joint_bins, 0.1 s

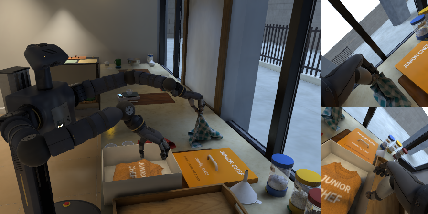R joints 99 41 -85 94 78 -70 35, 614 -145 185, -2 0 -100, 94 35 -2, 64, tips 15 7 125, 21 86 125, 4 86 125, -12 87 122, -28 89 109. L joints 105 41 -101 75 53 -54 61, 763 290 215, 36 8 -93, -91 -18 -37, 0, tips 15 -40 125, 21 -51 126, 4 -48 126, -12 -47 122, -28 -49 109. Torso joints 561. Base. Camera 832 -966 707, -21 91 -35, 97 23 1

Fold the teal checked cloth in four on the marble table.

128 128 128 128 128 128 128 169 128 128 128 128 128 128 128 128 128 128 128 128 128 128 128 133 131 127 132 128 126 128 0 128 128 128 128 128 128 128 128 128 128 128 128 128 128 128 128 128 128 128
